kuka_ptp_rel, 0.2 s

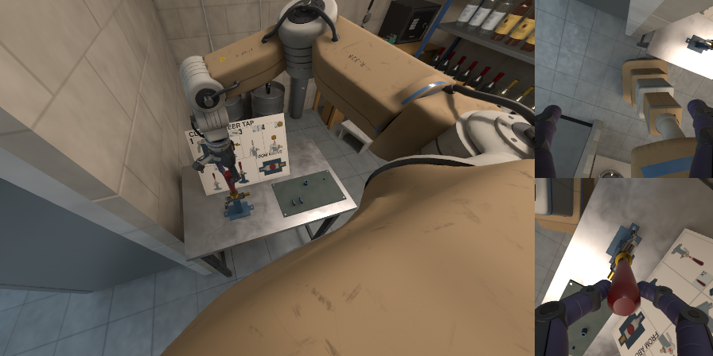R joints 99 16 -112 89 -71 9 157, 413 -173 260, 0 0 -100, 99 10 0, 22, tips 0 -20 145, 0 19 146. L joints 159 3 -145 78 -75 75 -133, 373 223 614, 0 0 -100, 0 -100 0, 126, tips 0 75 146, 0 -74 147. Torso joints 725. Base. Head -40 54. Camera 71 -47 735, 44 -38 -81, -65 -76 0

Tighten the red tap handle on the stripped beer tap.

R: PTP_REL {A1 -0.07, A2 0.10, A3 0.13, A4 0.05, A5 -0.04, A6 -0.06, A7 0.44}
R: GRIP(8.2)
R: SET_thumb({thumb_x 0.0, thumb_y -17.9, thumb_z 8.9})
R: SET_index({index_x 0.0, index_y 24.7, index_z 14.7})
L: PTP_REL {A1 0.03, A2 0.03, A3 0.04, A4 0.05, A5 -0.02, A6 -0.02, A7 0.02}
